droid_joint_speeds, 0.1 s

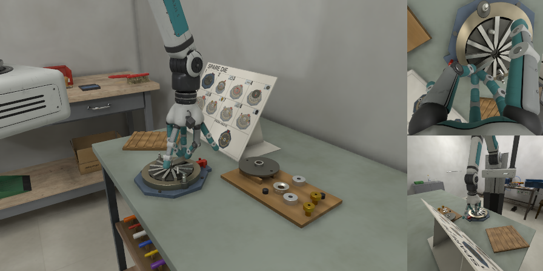R joints 7 49 109 0 28 -87, 518 -55 59, -9 1 -100, 17 99 0, 5, tips 0 -10 146, 94 -31 143, 6 8 147, -6 8 147, -98 -32 141. Torso joints 856. Base. Camera -108 -552 433, 76 53 -37, 56 -83 -3

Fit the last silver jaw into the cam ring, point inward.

[0.01, 0.13, -0.06, 0.00, -0.07, -0.01, 1.00, 0.000, 0.000, 0.000, 0.000, 0.000, 0.000, 0.000, 0.000, 0.000, 0.000, 0.000, 0.000, 0.000, 0.000, 0.000, -0.001, 0.000, 0.000, 0.00]
